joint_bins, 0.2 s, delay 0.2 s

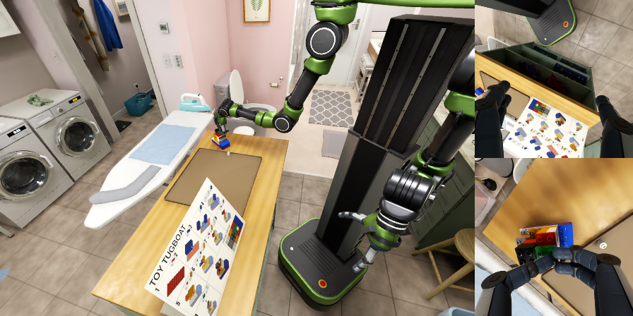R joints 64 13 82 -21 -51 -151, 287 -738 112, 1 -12 -99, -5 99 -12, 0, tips 0 -9 129, 12 7 130, -12 8 130. L joints 6 -16 142 -9 -101 -128, 360 211 265, 4 -40 -92, 56 77 -31, 126, tips 0 75 145, 12 -74 147, -12 -74 147. Torso joints 802. Base. Camera 787 325 880, -37 -66 -65, -84 54 -6

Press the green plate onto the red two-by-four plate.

128 127 129 128 127 128 0 128 128 128 128 128 128 128 128 128 128 128 128 128 128 128 255 128 128 128 128 128 128 128 128 128 128 128 128 128
